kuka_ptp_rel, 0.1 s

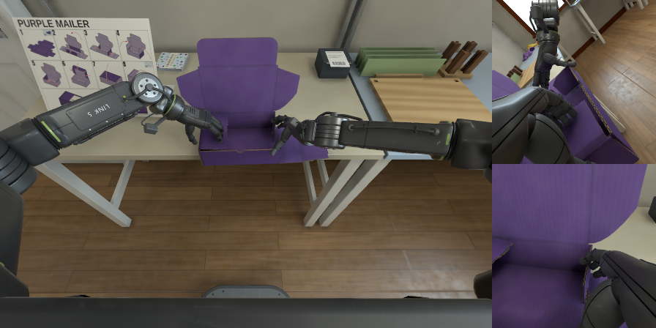R joints 82 46 -108 104 34 -29 115, 555 -77 883, 2 65 -76, 99 -11 -7, 81, tips 15 -27 92, 21 104 94, 2 109 92, -10 102 95, -24 99 77. L joints 70 44 -80 86 -68 57 122, 529 114 902, 1 -12 -99, -5 99 -12, 58, tips 13 -4 104, 18 -76 105, 3 -73 105, -10 -74 102, -23 -76 91. Torso joints 714. Base. Head 0 55. Camera 124 0 1372, 57 0 -83, 0 -100 0

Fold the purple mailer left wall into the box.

L: GRIP(58.9)
L: SET_middle({middle_x 0.0, middle_y -1.0, middle_z 0.2})
